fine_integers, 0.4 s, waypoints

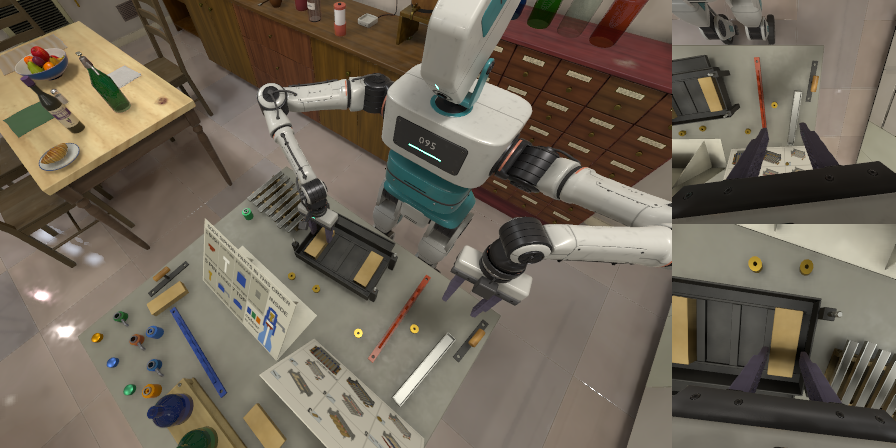R 395 -190 84, 1 0 -100, 14 -99 0, 58. L 393 285 312, 16 2 -99, -14 99 0, 58. Base. Camera 697 203 986, -35 -37 -86, -66 75 -5
39526,-18984,8393,-31337,-2182,-171,5762,39288,28511,31184,-2135,29752,127,5760,0,0,0

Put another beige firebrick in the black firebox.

39469,-24313,22026,-31303,2420,-238,5762,39291,28530,31180,-2135,29748,100,5760,0,1,0
